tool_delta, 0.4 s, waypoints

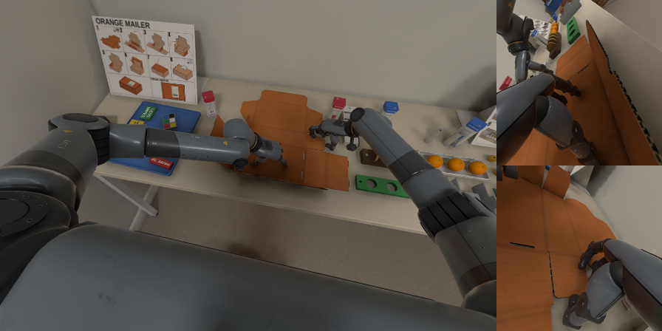R 293 670 501, -9 99 6, -68 -10 73, 28, tips 20 16 107, 27 77 109, 6 44 75, -13 41 67. L 81 658 391, 5 99 14, -100 6 -2, 75, tips 17 19 118, 29 -103 124, 6 -44 75, -13 -40 67. Base. Camera 672, 0 87 50, 100 0 0

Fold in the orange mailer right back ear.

R503508502500500500499t498500500i500500500m500500499r500500500 L501509517495500500485t503499501i499513503m500499500r500500500 B500500500
